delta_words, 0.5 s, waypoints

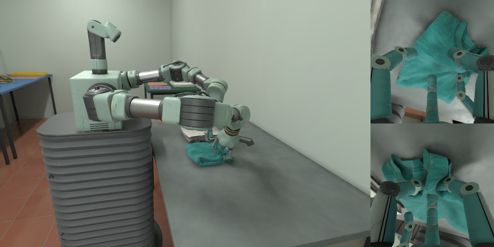R 176 445 890, -10 90 43, -72 23 -65, 9, tips 0 -16 145, 10 5 142, -10 5 143. L 146 406 977, 0 100 1, 96 0 -27, 54, tips 0 35 147, 30 -17 147, -31 -18 147. Base. Camera 473, 1 32 95, 100 -2 0

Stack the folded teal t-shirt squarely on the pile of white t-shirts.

R left 1 down 2 away 2 tipaway 0 close 3t500520488i479488484m523487483 L right 4 down 43 near 2 open 1t500500499i500500500m500500500 B500500500
